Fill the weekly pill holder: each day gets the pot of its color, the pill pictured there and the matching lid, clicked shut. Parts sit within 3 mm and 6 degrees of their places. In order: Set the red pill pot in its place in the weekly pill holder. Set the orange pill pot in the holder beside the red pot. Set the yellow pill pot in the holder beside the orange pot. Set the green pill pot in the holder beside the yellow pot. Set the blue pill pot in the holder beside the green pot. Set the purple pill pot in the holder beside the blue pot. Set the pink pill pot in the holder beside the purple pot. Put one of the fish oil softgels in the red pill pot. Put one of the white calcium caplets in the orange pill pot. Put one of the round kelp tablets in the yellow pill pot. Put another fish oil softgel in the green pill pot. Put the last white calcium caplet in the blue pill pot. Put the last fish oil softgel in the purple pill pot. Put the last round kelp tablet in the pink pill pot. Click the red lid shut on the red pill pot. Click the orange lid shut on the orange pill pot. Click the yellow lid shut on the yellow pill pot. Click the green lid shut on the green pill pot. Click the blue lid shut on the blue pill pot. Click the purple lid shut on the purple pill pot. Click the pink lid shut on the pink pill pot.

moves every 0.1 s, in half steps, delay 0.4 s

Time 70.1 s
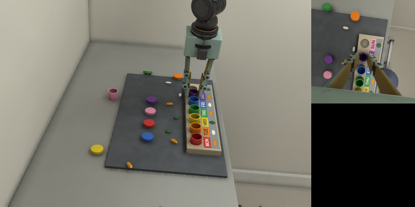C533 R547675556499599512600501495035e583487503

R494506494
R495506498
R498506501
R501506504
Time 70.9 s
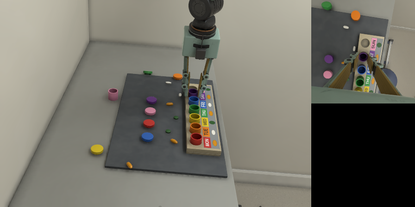C533 R547675556501599511600500495035e582488503

hold
R497506499
R500506500
R501506502
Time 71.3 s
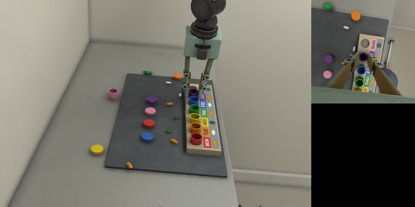C533 R547676556500599511600501496035e583487503

hold
R503506501
R501506502
R497506503
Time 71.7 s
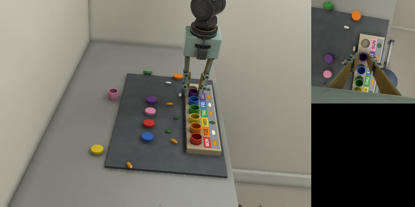C533 R547676556499599511600501497035e583487504

hold
R499506504
R498506507
R496504508
R498504507
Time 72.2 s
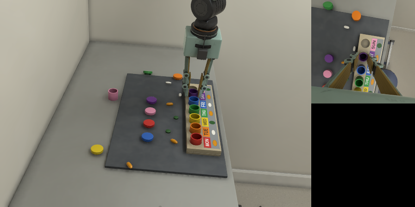C533 R547676556500599511600501497035e583488504

R498506507
R499506509
R500504511
R500500500500500500500
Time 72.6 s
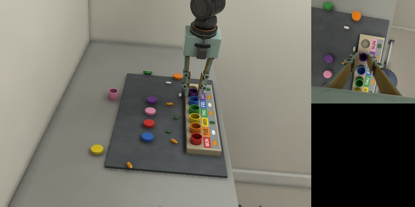C533 R547676557500599510600500497035e583488504

R500502500
R500502500
hold
hold
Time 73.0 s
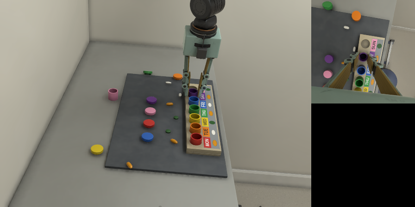C533 R547675557500600510600501497035e583488504

R500500500
hold
hold
hold
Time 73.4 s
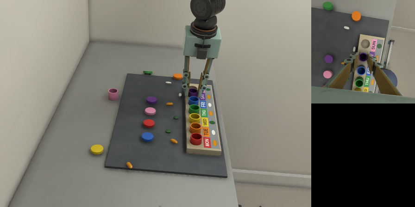C533 R547675557500599510600501497035e583488504

hold
R500500500502502499515
R500498500504504499516
R500484500
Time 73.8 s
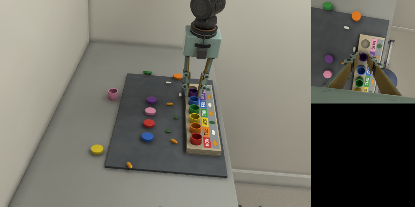C533 R547675557499599510600501497035e583488504

R496466501
R483446500
R466440500497500499500
R439454501496500499500
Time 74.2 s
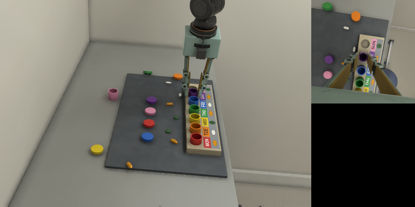C533 R547675557500599511600500495036e583488504

R417478500496500499500
R404496500496500499500
R402498499496500501500
R403500501494500502500
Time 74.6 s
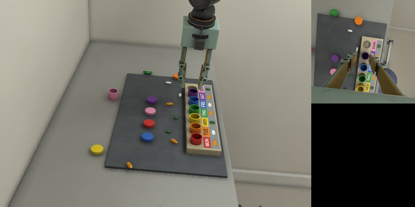C533 R545667557500599512600500495051e585483498

R404504500
R404506500497500503500
R404508499497500503500
R403510501497500503500
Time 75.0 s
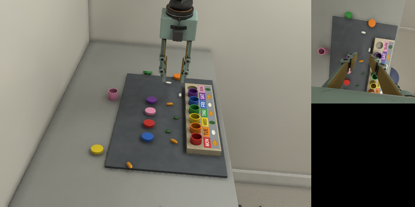C533 R527662557501600509600499495051e576486496

R404514500498500505500
R406516500498500505500
R406520500496498506500
R413530500495498504500
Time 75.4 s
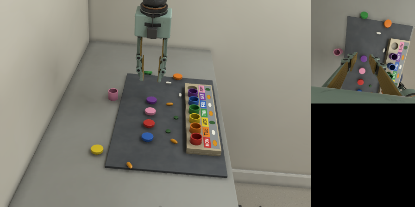C533 R504662557502600505600498494051e565495497

R424534502497500503500
R449534501
R481528500499500504500
R498518501
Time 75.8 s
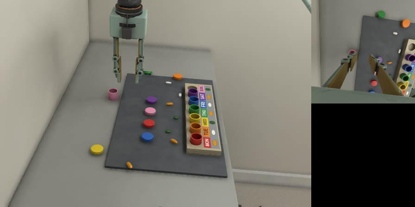C533 R486665557502600502600498494051e553505499

R501512502
R502506499
hold
R500500500
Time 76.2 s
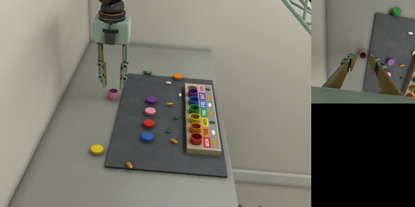C533 R472672557502600500600498495051e545515501

hold
R500502500
R500510500
R500518500
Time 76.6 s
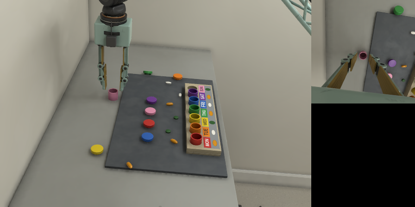C533 R472674557500600500600500495051e545515502

R500522500
R500520500
R500518500
R500514500
hold
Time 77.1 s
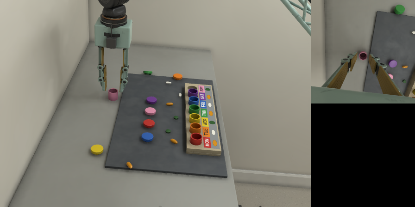C533 R472676557500600500600500495051e545515502

hold
R500500500500500500479
hold
hold
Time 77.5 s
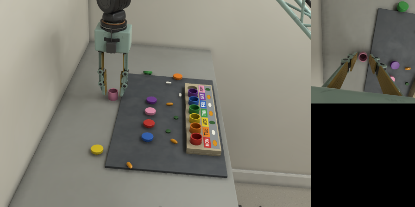C533 R472680557500600500600500495051e543518503

hold
hold
hold
R501496502
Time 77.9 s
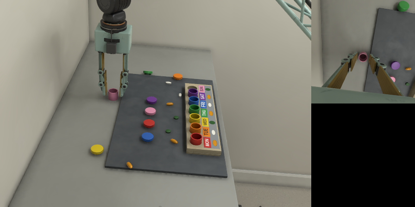C533 R472680557500600500600500495045e543518503

R501482502500500500492
R507466502
R536456506
R569458514
R592464518
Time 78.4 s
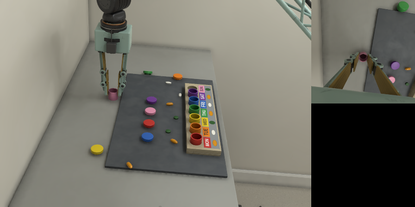C533 R473679557500600500600500495035e544518503

R600472517
R604482518
R603486520
R604490522
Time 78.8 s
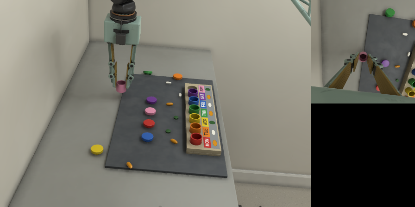C533 R482670559499600501600501495035e550510502

R606492522
R606494522
R605496520
R605500520
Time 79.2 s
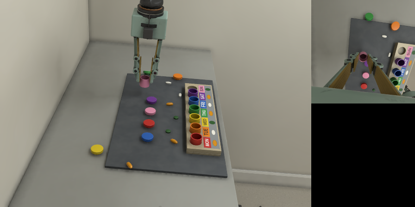C533 R501667563498600500600502495035e564500504

R602504518
R596512519
R585516516
R555520510
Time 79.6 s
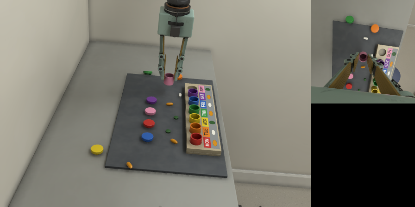C533 R524665567498600500600502495035e577493507

R523520505
R504518501
R500512500
hold
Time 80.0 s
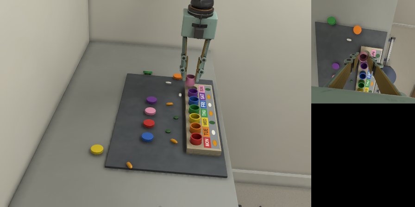C533 R545667571498600500600502495035e588490511

hold
hold
R500502500
R500504500
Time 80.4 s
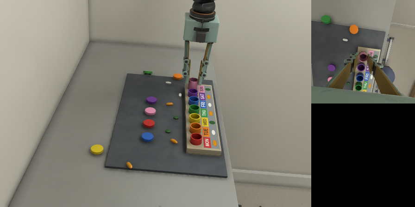C533 R548671571500600500600500495035e588492513

R500506500
R501506502
R501508502
R500508500
R499510498
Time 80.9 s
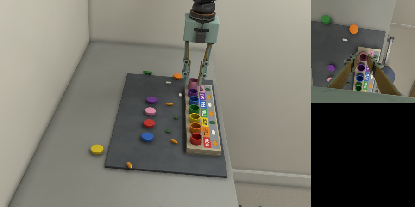C533 R548671571500600500600500495035e587492513

R500510500
R500510500
R500508500
R500506500
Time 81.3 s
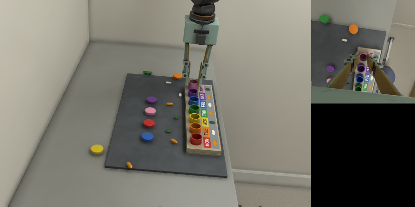C533 R548673571500600500600500495035e587493514

hold
hold
R500500500500500500515
hold
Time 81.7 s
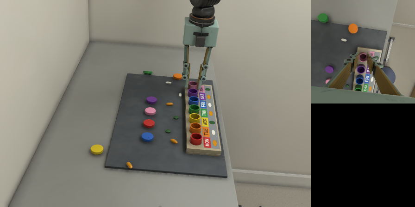C533 R548675571500600500600500495035e586494515

hold
hold
R500498500
R500482500
R499466496500498500475
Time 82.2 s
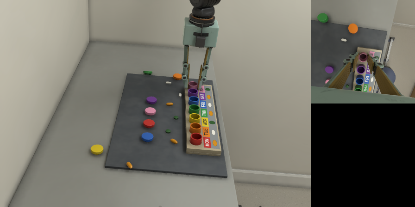C533 R548675571500600500600500495038e586494515

R493452475500490500500
R485454448500482500500
R480464420500474500500
R476480403500470500500
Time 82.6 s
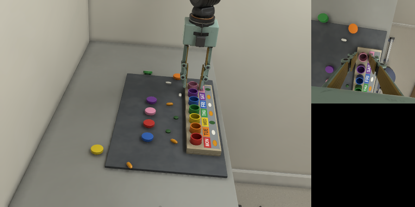C533 R548674571500600500600500495050e587493515

R473492397497470499500
R473494395497470499500
R473498395496468499500
R475500394496468499500
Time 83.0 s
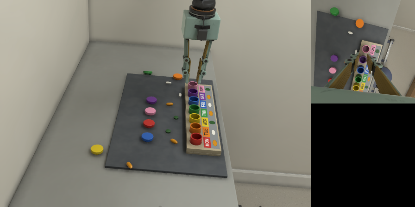C533 R545665561500600501600500507026e588485504

R475504394496470501500
R473506395496470501500
R473506395496470499500
R473510395496470499500
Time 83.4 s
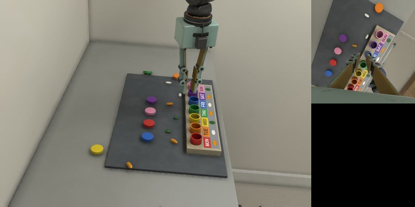C533 R539663539500600502595499530025e584480491

R473514395496470499500
R475520401496468501500
R479534418494468502500
R485546440494470500500
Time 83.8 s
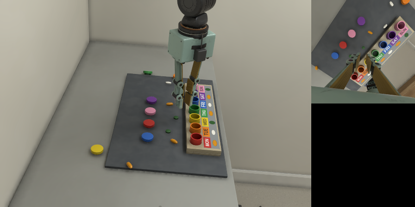C533 R534664516500600502586499551025e579476478

R491544469496476499500
R496534489496484501500
R502518499
R501512502
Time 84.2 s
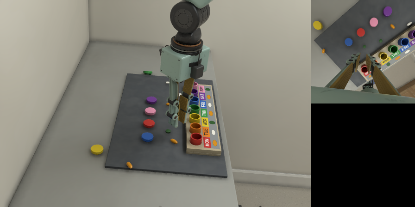C533 R529667497500600502574498568025e571477469

R500504500498500501500
hold
hold
hold
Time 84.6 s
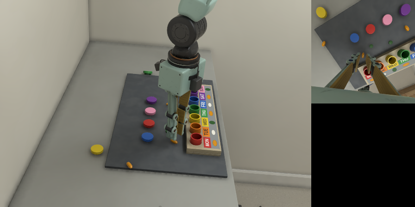C533 R527676492500600500562500578025e565481470

R502508499500502500500
R502516499500506500500
R500520500
R500518500
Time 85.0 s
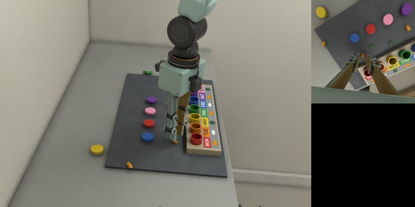C533 R527676492500600500562500578025e565481471

R499516498
R499512498
R500506500
hold
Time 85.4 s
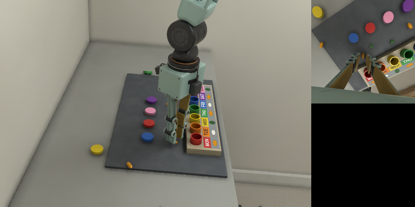C533 R527679492500600500564500576025e563483472

hold
R500500500500500500483
hold
hold
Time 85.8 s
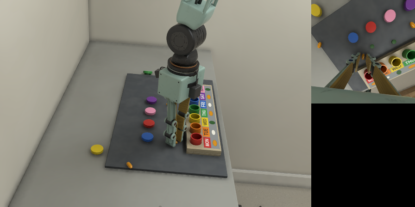C533 R527681491500600500564500576025e561485473

hold
hold
hold
R500494500
R500486500500500500497
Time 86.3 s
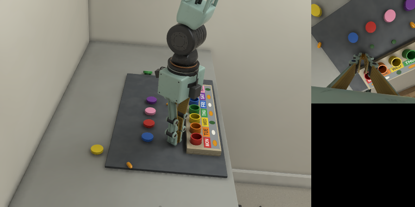C533 R527681491500600500564500576010e561485473

R500478500
R500478500
R500478500
R500478500
R500476500
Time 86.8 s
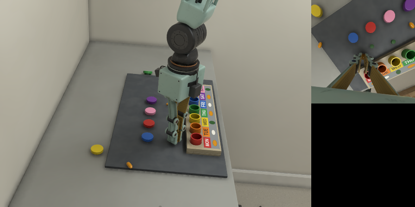C533 R527680491500600500564500576010e562484472

R500476500
R502480499500506500500
R508482497500516500500
R514484497500526500500
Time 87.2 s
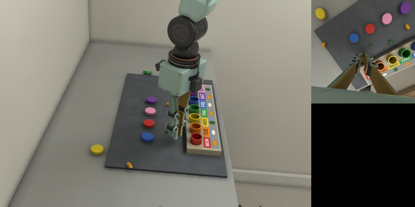C533 R527675491500600500564500576009e566481470

R518488496499530498500
R519492495499532498500
R520494497500534500500
R522494496500534500500
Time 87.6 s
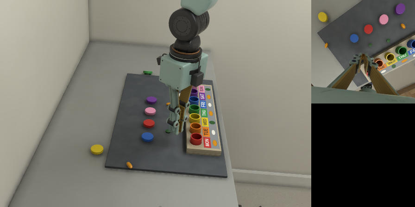C533 R528671491500600500568500573009e569478468

R523496494499534498500
R523498494499534498500
R522498496500534500500
R522500496500532500500
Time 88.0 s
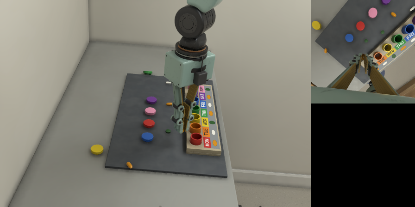C533 R531669490500600500582500557009e573475467

R521500494499532498500
R521500494499534498500
R521502494499534498500
R519506495500528500500
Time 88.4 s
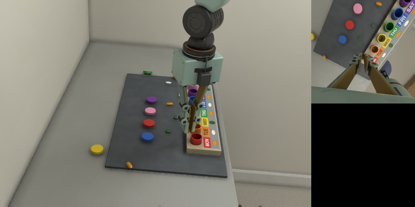C533 R537668489500600500595500531009e576474466

R514512497500520500500
R510514498499512498500
R504512499500506500500
R500508500500502500500
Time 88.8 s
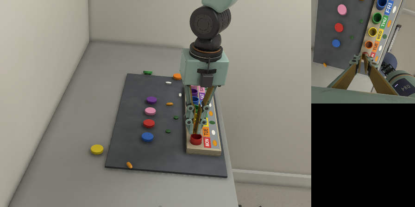C533 R541668488500600500600500509009e577473466

hold
hold
hold
R500502500
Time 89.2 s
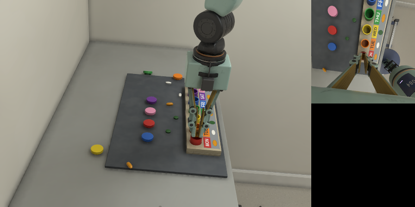C533 R544670488500600500600500495009e576474468

R500506500500500500508
hold
hold
hold
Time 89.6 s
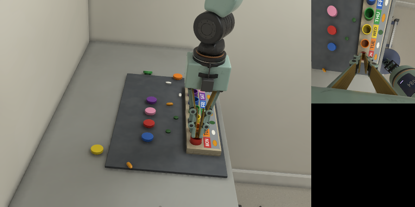C533 R544671488500600500600500495009e576474468

R500498500
R499486504
R499470515
R497466546
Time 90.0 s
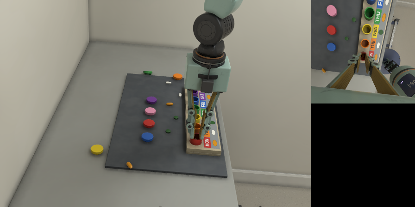C533 R544672488500600500600500495018e575475469

R494472577500502500500
R490480595
R488486598
R489490600
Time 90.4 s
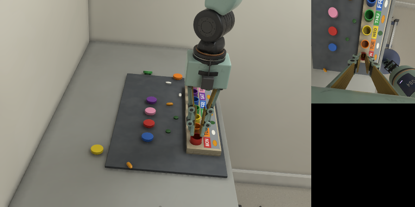C533 R544670488500600500600500495018e578473468

R490492601
R490496601504502499500
R490500601
R490500601
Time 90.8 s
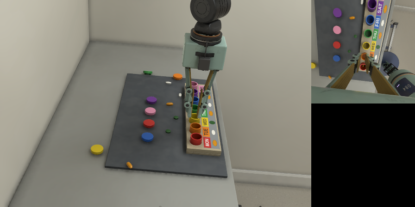C533 R542663507499600498600500494018e583473476

R490502601504502501500
R487506600
R490508601
R490512601
